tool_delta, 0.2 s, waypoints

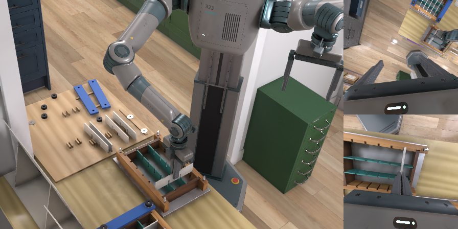R 109 1368 1246, 0 100 0, 60 0 -80, 3. L 489 867 1170, 0 100 0, -96 0 28, 128. Base. Camera 2320, 5 65 76, 100 -7 0

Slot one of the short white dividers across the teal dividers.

R500500515500500500497 L500500500500500500500 B500500500
